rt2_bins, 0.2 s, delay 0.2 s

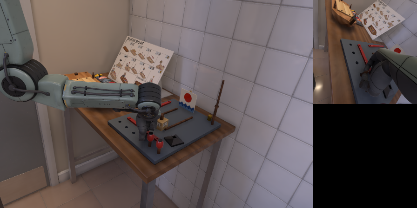R 481 -13 873, 0 0 -100, 46 89 0, 0, tips 22 41 128, 25 67 130, 8 52 86, -13 49 76. Base. Camera 230 -644 1372, 38 80 -46, 92 -37 10

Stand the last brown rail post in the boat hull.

0 128 128 132 128 128 128 255 128 128 128 128 128 128 128 128 127 128 128 127 128 128 128
